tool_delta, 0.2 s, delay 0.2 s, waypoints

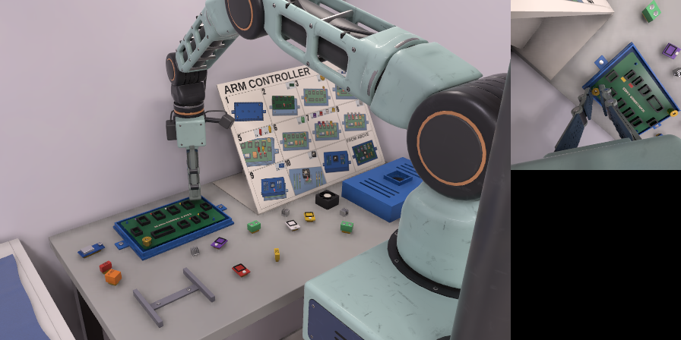R -145 554 1010, -1 100 0, 15 0 -99, 16. Base. Camera 598, -1 45 89, 100 1 0

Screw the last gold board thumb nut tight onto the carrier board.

R501501499500500499510 B500500500
